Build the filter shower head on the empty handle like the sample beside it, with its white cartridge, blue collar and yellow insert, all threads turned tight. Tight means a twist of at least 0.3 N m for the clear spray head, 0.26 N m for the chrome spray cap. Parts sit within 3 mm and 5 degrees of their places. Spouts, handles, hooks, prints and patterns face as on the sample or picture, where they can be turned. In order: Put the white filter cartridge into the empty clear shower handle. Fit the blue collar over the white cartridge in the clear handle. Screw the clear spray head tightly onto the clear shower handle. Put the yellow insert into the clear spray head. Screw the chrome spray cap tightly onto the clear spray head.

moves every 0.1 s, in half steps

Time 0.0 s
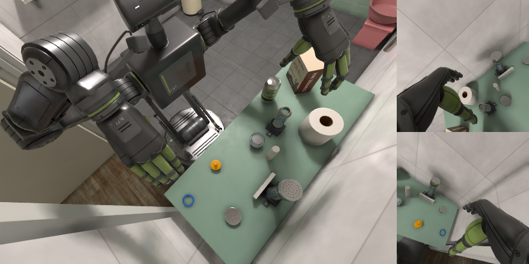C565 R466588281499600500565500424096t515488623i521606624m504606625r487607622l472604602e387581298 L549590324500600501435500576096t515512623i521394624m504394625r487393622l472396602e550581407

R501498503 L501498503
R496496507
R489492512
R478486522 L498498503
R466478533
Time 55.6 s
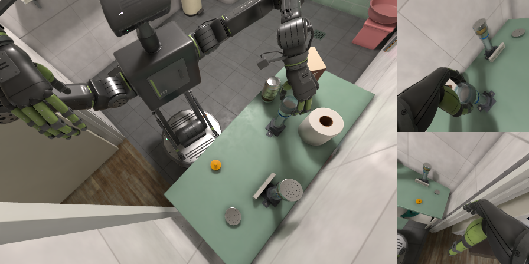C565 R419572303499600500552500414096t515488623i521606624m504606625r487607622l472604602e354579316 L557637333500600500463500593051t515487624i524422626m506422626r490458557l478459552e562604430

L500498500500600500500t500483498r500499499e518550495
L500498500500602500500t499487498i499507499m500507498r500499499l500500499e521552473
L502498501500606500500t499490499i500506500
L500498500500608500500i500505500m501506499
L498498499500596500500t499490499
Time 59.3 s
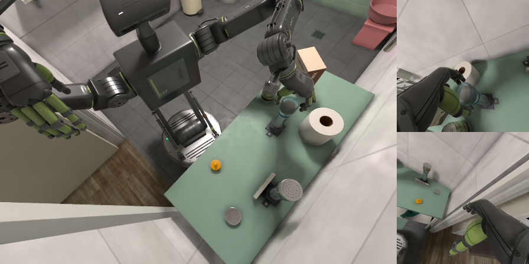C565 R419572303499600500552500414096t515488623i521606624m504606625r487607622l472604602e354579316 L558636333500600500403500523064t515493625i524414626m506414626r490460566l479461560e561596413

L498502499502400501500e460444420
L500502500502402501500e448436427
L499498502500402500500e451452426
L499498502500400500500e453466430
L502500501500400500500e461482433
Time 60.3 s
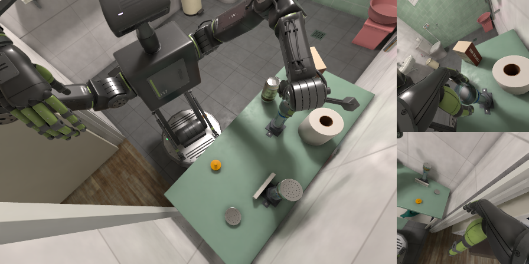C565 R419573302499600500552500414096t515488623i521606624m504606625r487607622l472604602e354579316 L557636332500600500467500406064t515493625i524414626m506414626r490460566l479461560e540580383

hold
L501500503
hold
hold
L501500503
hold
L501500503
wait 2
Lt500496500i500504500m500505500
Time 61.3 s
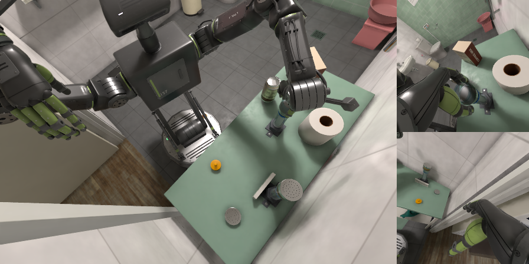C565 R419573303499600500552500414096t515488623i521606624m504606625r487607622l472604602e354579316 L557637333500600500466500406064t515493625i524414626m506414626r490460566l479461560e541581383

hold
L501498503500502500500t500496500i500504500m500505500
Lt500496500i500505500m500504500
Lt500496500i500505500
L499498502500506500500
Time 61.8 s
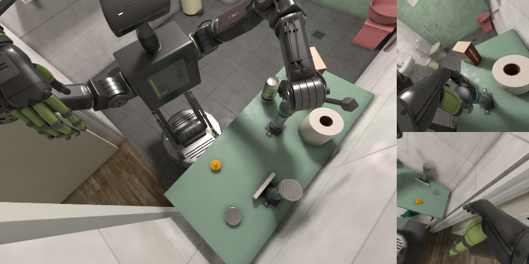C565 R419573303499600500552500414096t515488623i521606624m504606625r487607622l472604602e354579316 L558637333500600500465500406053t515488625i524420626m506420626r490460566l479461560e541580383

L499498502500530500500t500495500i499502500m500504499
L501498503498558499500t500483498i499507499m500509497r500500498l500500498
L501498503497582501500t501472495i499513498m500514496r500500497e510482550
L499498502500600500500t501471494i499514498m500515496l501500497
L499498502500608500500t500473494r500500497
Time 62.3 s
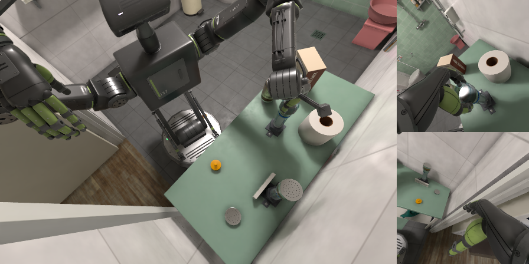C565 R419573303499600500552500414096t515488623i521606624m504606625r487607622l472604602e354579316 L558637333500600500420500441049t516486625i524422625m506421625r490460563l479461558e543578393

L499498502498610499500t500478496i499511498m500513497r500500497l501499497
L499498502498610499500t499483497i499509499m500511498e557544591
L499496502500610500500t499487498i499507499m500509498r500500497l500500498e565570589
L501496503500608500500t498490499i499505500m500507499l500500498
L501496503498608499500t498492499i500504500m500506499r500499497l500500498
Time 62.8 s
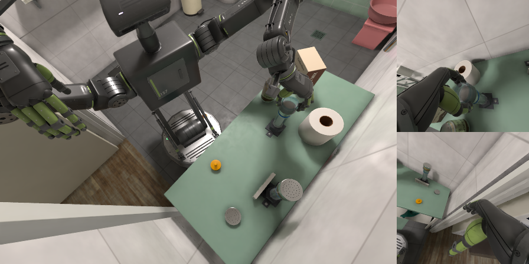C565 R419573303499600500552500414096t515488623i521606624m504606625r487607622l472604602e354579316 L558637333500600500407500537050t516487625i524422625m506421625r490460559l479460554e557590416

L499496502498610499500t498493499i500503500m500505499l500499498
L499498502500610500500e523566563
L502498501500606500500r499498500
L502498501500600500500t499490499i499504499m500506499
L502498501500600500500t499489499i499505499m500507499r499499499e514544500
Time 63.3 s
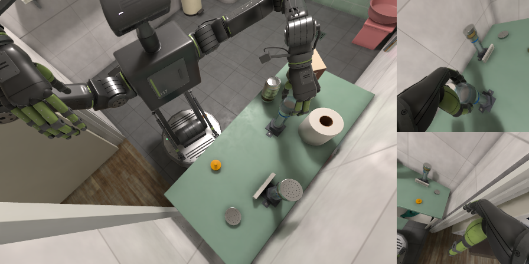C565 R419572303499600500552500414096t515488623i521606624m504606625r487607622l472604602e354579316 L558637333501600501480500598051t516487624i524422626m506421626r490458558l479459552e563607430

L500498500500602500500t499488499r500499499l500499499e518548476
L500498500501606503500i500506499
L500498500501608503500r500499499
L498498499502596501500t499489499i500505500
L497498501500576500500t499490499
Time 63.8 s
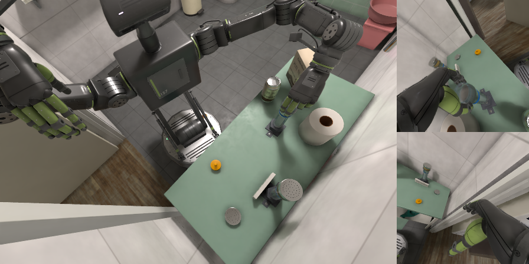C565 R419572303499600500552500414096t515488623i521606624m504606625r487607622l472604602e354579316 L558637333500600500568500574050t516487625i524422625m506421626r490457556l478458551e566613419

L497498501500546500500i499504500
L497498501502518501500t499491499m500506498
Lt498492499
L499498502
Lt499491499m500506499r500501500
Lt499489499i500505499
Lt499487499m500507499
L498496499r500499499
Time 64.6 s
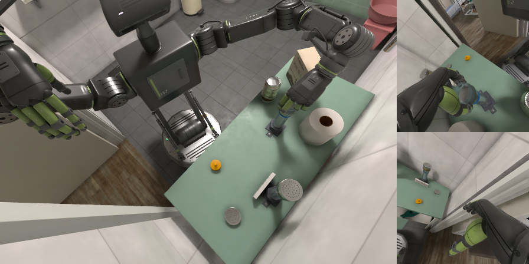C565 R419572303499600500552500414096t515488623i521606624m504606625r487607622l472604602e354579316 L558637333499600500581500558050t515487625i524422625m506421626r490458556l478458551e567613414

Lt499488499
Lt499489499
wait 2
L499496502t499493499i499503500m500504499
Lt500498500i500501500m500501500
Lt500502500i500498500m500498500
L499496502498494499500t500504500i500496500m500496500
L499496502498476499500t500506500i500493500m500492500r500501501l500500501
L499496502500454500500r500502503l501502503
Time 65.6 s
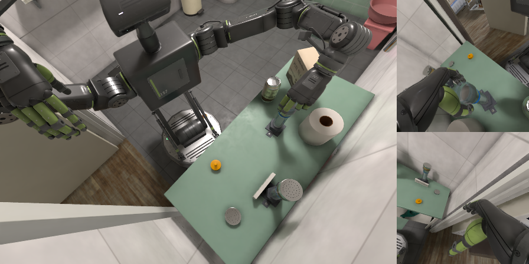C565 R419573303499600500552500414096t515488623i521606624m504606625r487607622l472604602e354579316 L558637333500600500573500568061t515492625i524416625m506415626r490457556l478458552e567613415

L499498502502430501500t500502500m500497500r500503505l500501503e497498555
L499498502500412500500r500502506l501502505
L497498501500404500500m500501499r500501504l500501503
L496498499499402502500
L496498499499400502500i499500500r500500502l500500502
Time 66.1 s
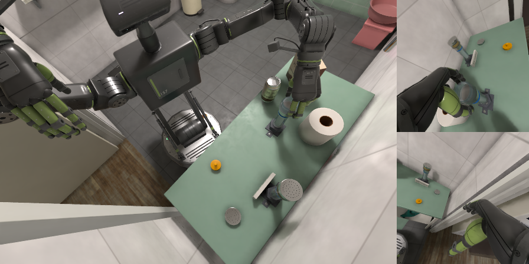C565 R419572303499600500552500414096t515488623i521606624m504606625r487607622l472604602e354579316 L557637333500600500499500600064t515493625i524414625m506414625r490460563l478461556e565613428

L498496499500400500500r500500502e492470502
L498496499500400500500r500500502
L498496499500402500500r500500502l501500502
L499500497499400502500
L499500497501400503500e482444433
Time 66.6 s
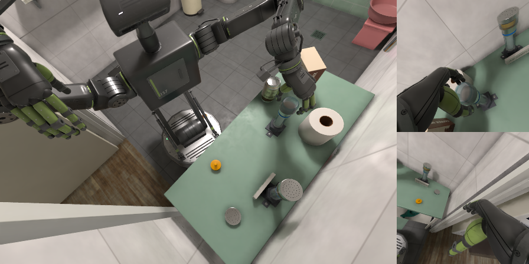C565 R419572303499600500552500414096t515488623i521606624m504606625r487607622l472604602e354579316 L558637333500600499420500560064t515493625i523414625m506414625r490460566l479461559e563604422

L498500499502400501500
L498498499502400501500
L498500499502400501500e462444419
L498500499502402501500e447430424
L500498500502402501500e450446428
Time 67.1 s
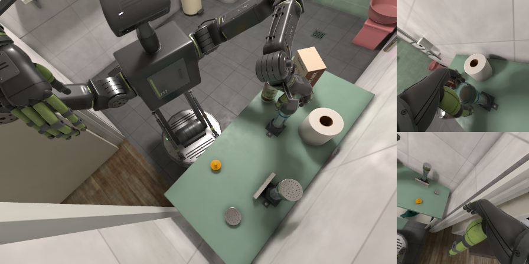C565 R419572303499600500552500414096t515488623i521606624m504606625r487607622l472604602e354579316 L557637333500600500404500472064t515493625i523414625m506414625r490460566l479461560e554588402

L500498500502400501500e452462427
L502500501500400500500e459480432
L502498501500404500500e461486440
L501500503500418500500e463486451
L499498502500436500500e467486463
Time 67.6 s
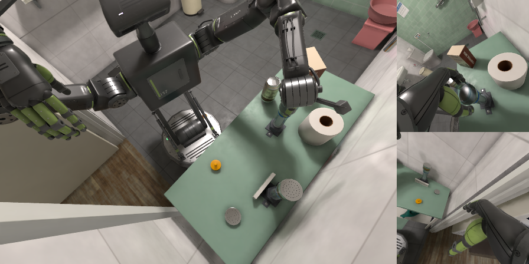C565 R419573302499600500552500414096t515488623i521606624m504606625r487607622l472604602e354579316 L557637333500600500457500410064t515493625i523414625m506414625r490460566l479461560e543581385

L499498502500466500500
L501498503500490500500
hold
L501500503
hold
L499500502500500500500
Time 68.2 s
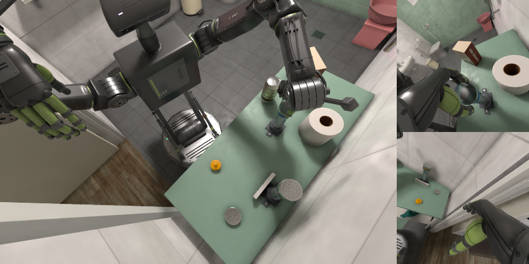C565 R419573303499600500552500414096t515488623i521606624m504606625r487607622l472604602e354579316 L557637333500600500466500406064t515493625i523414625m506414625r490460566l479461560e541581383

Lt500489500i500510500m500510500
L501498503t500493500i500504500m500503500l500500499
Lt500497500i500503500m500503500l500501500
L502498501500502500500t500497500i500502500m500502500
Lt501486498i500509499m500509499r500500498l500500499
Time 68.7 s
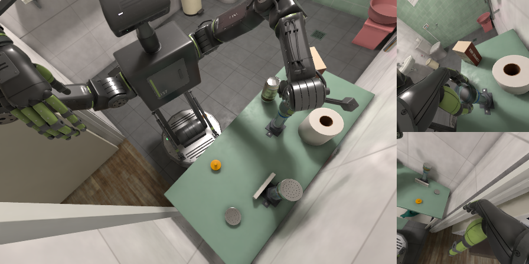C565 R419573303499600500552500414096t515488623i521606624m504606625r487607622l472604602e354579316 L557637333500600500466500406054t515488625i523419625m506419625r490460566l479461560e541581383

L499498502500502500500t501474495i499514498m500514497r500500497l501500497
L499498502500518500500t502470493i499515497m500514496
L499498502500542500500t502469493i498517498m500516496r500500497l501499497e500486522
L499498502499568502500r500500497
L501498503497590501500l500500498
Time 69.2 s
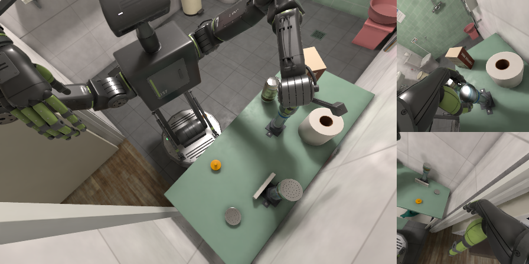C565 R419573302499600500552500414096t515488623i521606624m504606625r487607622l472604602e354579316 L557637332500600500440500420049t516485625i524421626m506421625r490460562l479460556e542579387

L501498503498602499500i499516497r500500497l500500498e521490572
L499498502498604499500t501471493i499515497l500500498
L497498501500604500500t500473494i499514498m500514497r500499497l500499498e545526583
L499498502500606500500t500474495i499513498m500513497l500499498e560554586
L502498501500604500500t500475495e562570587
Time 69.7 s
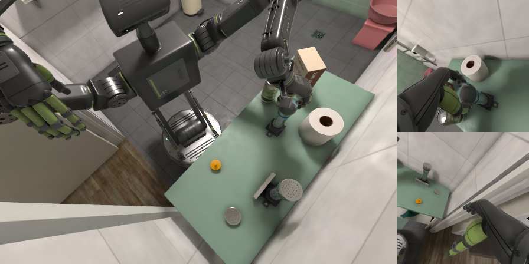C565 R419573303499600500552500414096t515488623i521606624m504606625r487607622l472604602e354579316 L557637333500600500400500504049t516486625i524422626m506421625r490459558l479460553e552583408

L501496503498604499500t500476495i499512498m500512497r499499498
L499496502498604499500t500477495l500499499
L499496502500604500500t500478496r500499499
L499498502500604500500r500498499e519560561
L502498501498602499500t501475495i498513498m500513497
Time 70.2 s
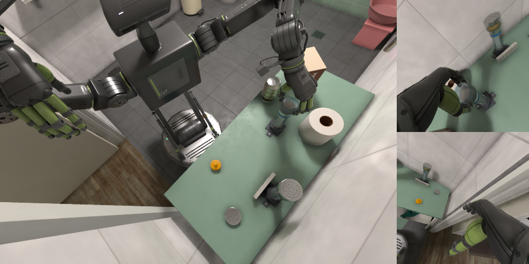C565 R419572303499600500552500414096t515488623i521606624m504606625r487607622l472604602e354579316 L557637333500600501446499584049t516486625i524422625m506421625r490458556l478459551e562601428

L502496501498592499500
L500496500498574499500t501474495
L500496500498550499500
L500496500498524499500
hold
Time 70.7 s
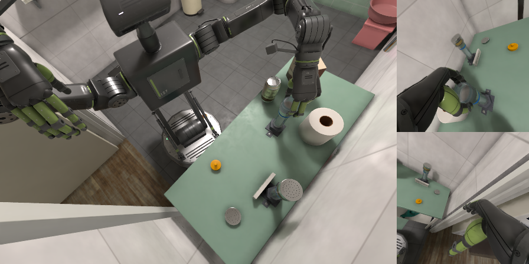C565 R419572303499600500552500414096t515488623i521606624m504606625r487607622l472604602e354579316 L558637333500600500501500600049t516486625i524422625m507421625r490457556l478458551e564608430

hold
L497498501500524500500
L498498499500548500500
L500498500500562500500e504500476
L500498500500568500500
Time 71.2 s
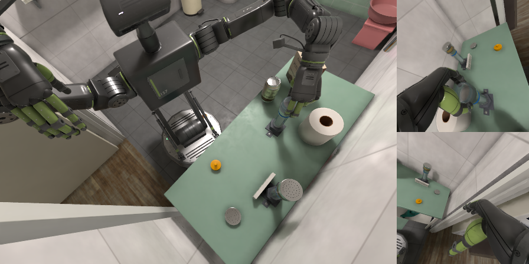C565 R419572303499600500552500414096t515488623i521606624m504606625r487607622l472604602e354579316 L557637333500600500530500595049t516486625i524422625m507421625r490457556l478458551e565609427

L500498500498570499500
L500498500498570499500
L499498502500564500500
L499498502500554500500e499492458
L500498500500532500500
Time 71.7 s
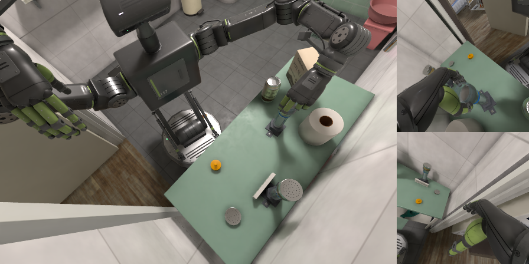C565 R419572303499600500552500414096t515488623i521606624m504606625r487607622l472604602e354579316 L558637333499600500578501562049t516486625i524422625m507421625r490457556l478458551e565609416

hold
hold
hold
Lt500487498i499506499m500506498
Lt501500500i500501500m500501500
Lt500502500i500498500m500498500
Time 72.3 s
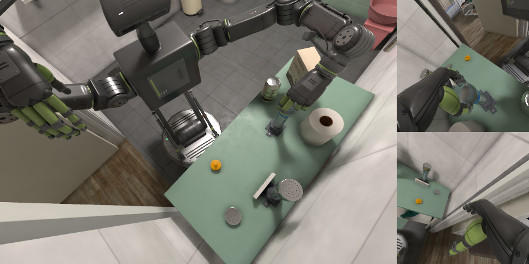C565 R419572303499600500552500414096t515488623i521606624m504606625r487607622l472604602e354579316 L558637333499600500581500558052t516487625i524421625m507421625r490457556l478458551e565608414

Lt500504500i500496500m500496500
L499498502500498500500t499507500i500492500m500492500r500501502l500501501
L497498501500494500500t499506500r500503503l500501504
L497498501500476500500t499503500i500496500m500497500r500502506l500501503
L499498502500454500500t499500500i499500500r500501504l501501505
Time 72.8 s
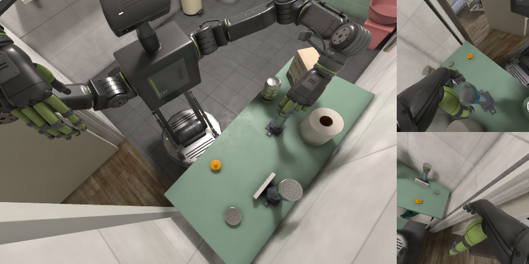C565 R419573303499600500552500414096t515488623i521606624m504606625r487607622l472604602e354579316 L558637333499600500573500568066t515494625i524413626m507413625r490460560l478460554e565609416

L501498503501430498500t500499500i500501500l500500503
L499498502500412500500t500499500r500500502l500500503e494500563
L497498501498402499500r500500502l500500502
L496496499500402500500r500500502
L496496499499402502500r500500502e488478521
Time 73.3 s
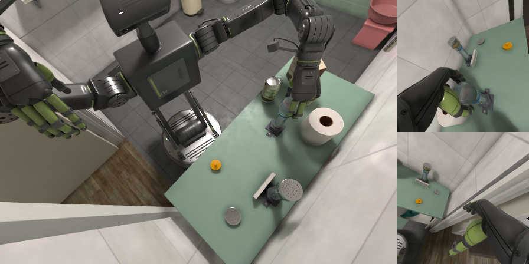C565 R419572303499600500552500414096t515488623i521606624m504606625r487607622l472604602e354579316 L557637333500600501499499600064t515493625i524414626m507414625r490459563l478460558e564608430

L498498499499400502500r500500502l501500501
L498498499499400502500r500500502
L498498499502400501500e484446463
L499498497502402501500l500501501
L499498497500400500500e472432433
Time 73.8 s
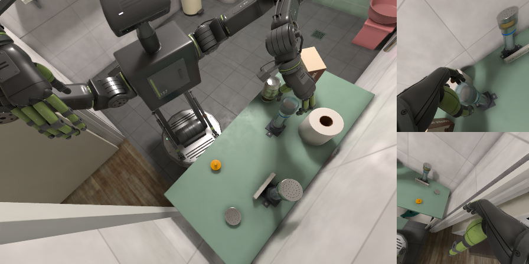C565 R419572303499600500552500414096t515488623i521606624m504606625r487607622l472604602e354579316 L557637333500600500420500560064t515493625i524414626m507414625r490460566l479461560e560596424

L498500499500400500500
L498498499500400500500
L501500498502400501500e462454412
L501500498502402501500
L500498500502402501500
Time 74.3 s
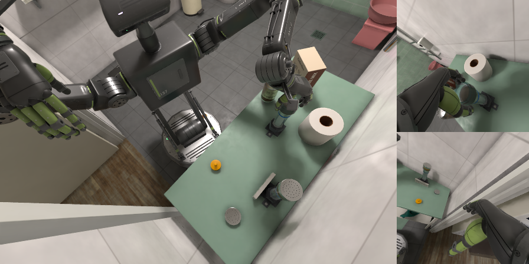C565 R419573303499600500552500414096t515488623i521606624m504606625r487607622l472604602e354579316 L557637333500600500404500472064t515493625i524414626m507414625r490460566l478461560e551583402

L501500503500402500500e469490424
L502500501500400500500
L502500501500404500500e475502437
L499500502500418500500e470494451
L499498502500438500500e468488464
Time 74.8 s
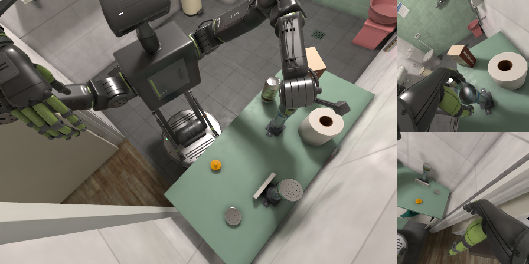C565 R419573302499600500552500414096t515488623i521606624m504606625r487607622l472604602e354579316 L557637333500600500457500410064t515493625i524414626m507414625r490460566l478461560e543582385

L501496503500466500500
L501498503500488500500
hold
hold
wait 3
L501500503
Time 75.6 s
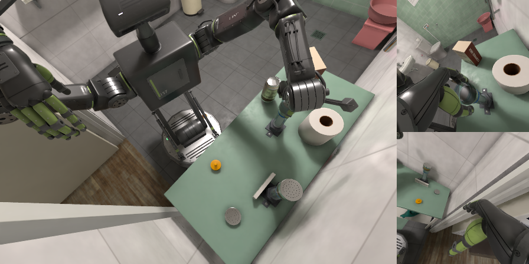C565 R419573303499600500552500414096t515488623i521606624m504606625r487607622l472604602e354579316 L557637333500600500466500406064t515493625i524414626m507414625r490460566l478461560e541581383

hold
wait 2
Lt500489500i500510500m500511500
Lt500493500i499503500m500504500l500500499
Lt500497500i500503500m500504500
L501498503500502500500t500499500i500502500m500502500
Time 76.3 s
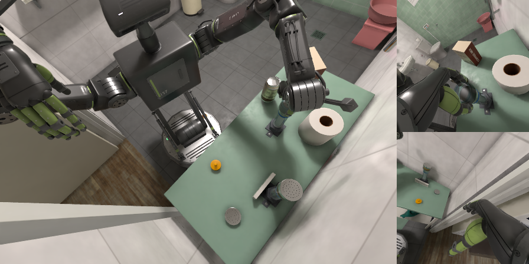C565 R419573303499600500552500414096t515488623i521606624m504606625r487607622l472604602e354579316 L557637333500600500466500406054t515488625i524418626m507418626r490460566l478461559e541581383

Lt500487498i500509499m500509498r500500498l501500499
L501498503499508502500t501475495i499514498m499514496r500500497l501499497
L499498502499530502500t502470493i498515498m499515496
L499498502498556499500r500500497e502484530
L499496502498580499500t501469493i499516497m500517496r500500497l500500498
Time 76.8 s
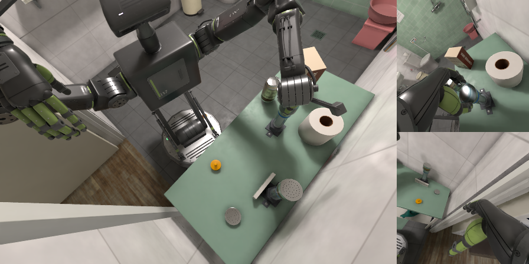C565 R419573302499600500552500414096t515488623i521606624m504606625r487607622l472604602e354579316 L558638333500600500440500420049t516485624i523421625m505421625r490460562l479460556e542579386

L499496502500596500500t501470493i499517497l500500498
L499496502500604500500r500500497l500499498e525494574
L499496502498602499500t500472493i498515497m500515496l500499498
L499496502498584499500t500474495i499514498m500514497r500499497l500499498e540526570
L499496502498560499500t500476495i499513498m500513497l500499498
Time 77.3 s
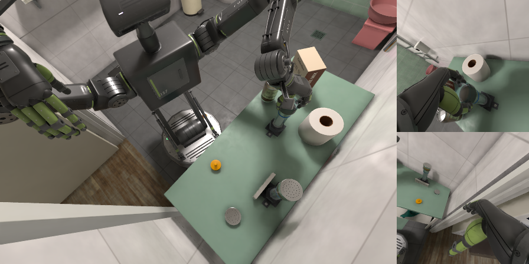C565 R419573303499600500552500414096t515488623i521606624m504606625r487607622l472604602e354579316 L558638333500600500400500493049t516486624i524422625m506421625r490459558l478459553e549581404

L500496500500532500500t499477495i499512498r500499498l500499498
Lt499478496i499511498m500512497
Lt499479496r499499499
Lt500478496
Lt500477496r500499499
Lt500475495i499512498m500513497r500499499
Lt500474495m500514497
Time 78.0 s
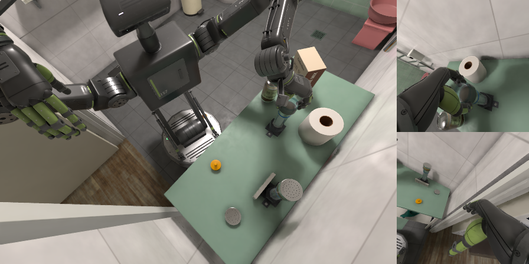C565 R419572303499600500552500414096t515488623i521606624m504606625r487607622l472604602e354579316 L558638333500600500400500502049t515486624i524422625m506421625r490457556l478458551e551583408

L497494501i498513498
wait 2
L499494502
hold
L499494502500514500500
L499494502500538500500e525530531
L499494502497558501500
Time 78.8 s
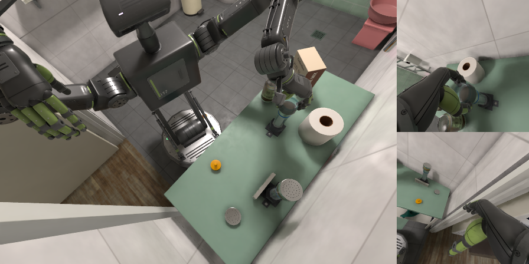C565 R419573302499600500552500414096t515488623i521606624m504606625r487607622l472604602e354579316 L557637333500600501401500514049t515486624i524422625m506421626r490457556l478458551e554585411

L501494503497570501500
L498494503498576499500t501475495i499512498m500513496
L499496502500578500500
L499496502500578500500
L499496502498578499500
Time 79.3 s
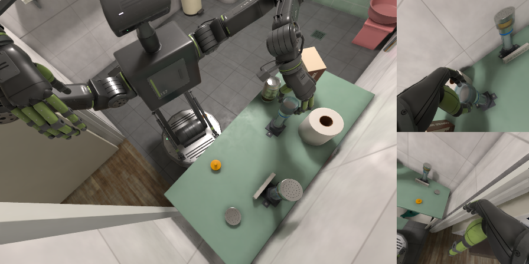C565 R419572303499600500552500414096t515488623i521606624m504606625r487607622l472604602e354579316 L558638333500600500433499574049t515486624i524422625m506422625r490457556l478458551e561599425

L499496502498574499500
L499496502498564499500t500473494i499513498
L500496500498544499500
L500496500498520499500
L498496499500506500500
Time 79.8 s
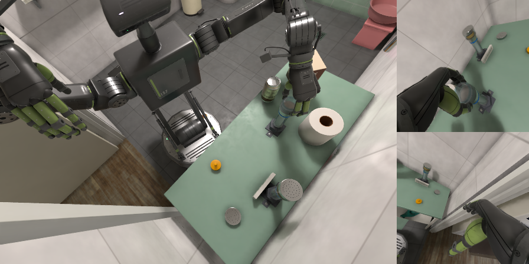C565 R419572303499600500552500414096t515488623i521606624m504606625r487607622l472604602e354579316 L558638333500600500474500597049t515486624i524422625m506421625r490457556l478458551e563607430

Lt500475495
hold
L499496502498504499500e498494503
L499496502498524499500
L500496500500548500500
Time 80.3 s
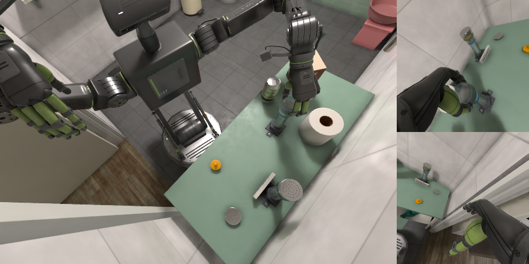C565 R419572303499600500552500414096t515488623i521606624m504606625r487607622l472604602e354578316 L557637333500600500482500598049t515486624i524422625m506421625r490457556l478458551e563607431

L500496500500574500500e513534484
L502496501498592499500
L502498501498600499500
L500498500501602498500
L499498502500588500500
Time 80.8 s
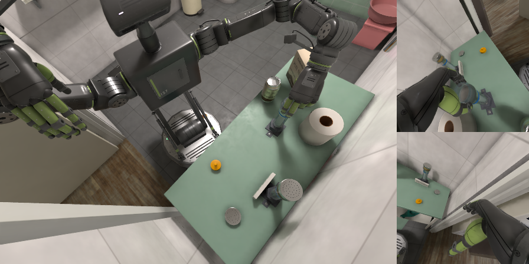C565 R419572303499600500552500414096t515488623i521606624m504606625r487607622l472604602e354579316 L558637333500600500559500580049t515486624i524422625m506421625r490457556l478458551e566612421

L497498501500566500500
L497498501498538499500
Lt496473494
L501498503500504500500
Lt494472494i499514498m501513497
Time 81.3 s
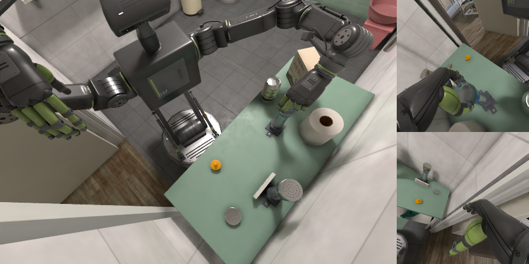C565 R419573303499600500552500414096t515488623i521606624m504606625r487607622l472604602e354579316 L557637333500600500581500558049t519486624i524422625m506422625r490457556l478458551e566612414

L499498502
Lt495478496i499512499m501511498
Lt498492499i500504499m500504499
L499498502500500500500t500501500i500499500m499499500
Lt500503500i500497500m499497500
Lt500505500i500496500m500496500
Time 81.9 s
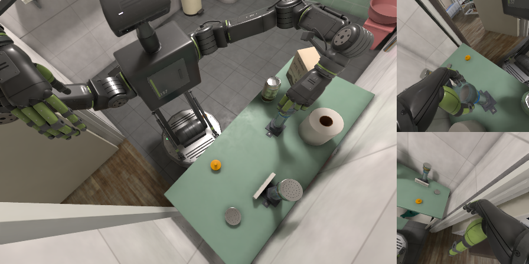C565 R419573303499600500552500414096t515488623i521606624m504606625r487607622l472604602e354579316 L557637333500600500581500559054t519488624i524419626m505419625r490457556l478458551e566612414

L499498502500500500500t498507500i500493500m501493500r500501502l500500502
L500498500500496500500t497505500i500495500r500502506l501502505
L500498500500478500500t497502500i500498500m501497500r500501505l500501503
L499498502500456500500r500501503l501502505
L499498502500430500500r500502503l500501504e497498555
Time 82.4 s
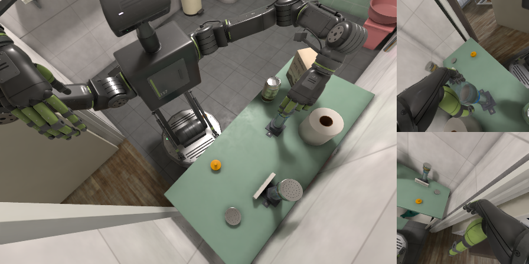C565 R419573303499600500552500414096t515488623i521606624m504606625r487607622l472604602e354579316 L558637333500600500565500576064t516493624i524414625m507414625r490459561l478460556e566612418

L499498502500410500500r500502503
L496496502500402500500r500501503
L496496499499400502500l501500501
L497498498499414502500r500499502
L498498499499434502500e494484508
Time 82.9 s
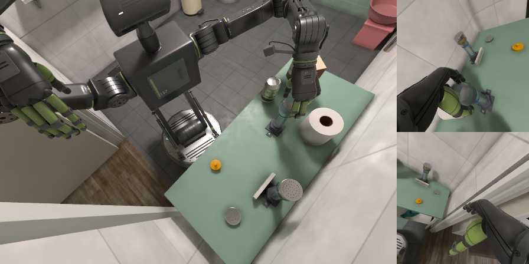C565 R419572303499600500552500414096t515488623i521606624m504606625r487607622l472604602e354579316 L557637333500600500487500599064t516493624i524414625m507414625r490460565l479461559e565611429

L500498500500460500500
hold
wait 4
L498500499
hold
hold
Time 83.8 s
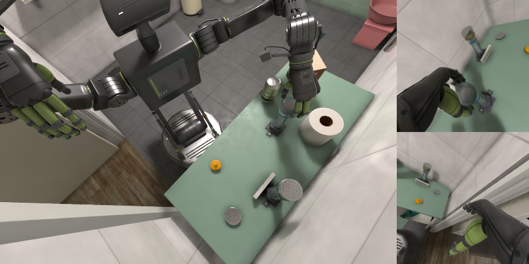C565 R419572303499600500552500414096t515488623i521606624m504606625r487607622l472604602e354579316 L557638333500600500476500597064t516493624i524414625m507414625r490460566l479461559e564609429

L500500500
hold
Lt499495500i500504500m500505500
Lt499497500i500501500m500501500
Lt500488500i500505500m500506499r500500499l500500499
Lt500496500i500505500m500505500r500500501l500500501
L498498499500502500500t500496500
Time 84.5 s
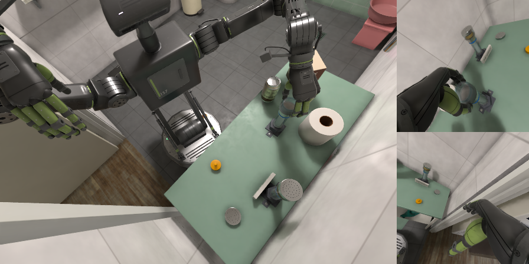C565 R419572303499600500552500414096t515488623i521606624m504606625r487607622l472604602e354579316 L558638333500600500476500597053t515486625i524418626m507418625r490460565l479461559e564609430

Lt500496500i500502500m500502500l500500501
L500498500500506500500t501482497i499506499m499506498r500500498l500500498
L500498500500526500500t502471494i499511499m499511497r500500497
L500498500500550500500t502469493i499514498m499513497l501500497
L500498500498560499500t500469492i499517497m500515496r500500497l501499497
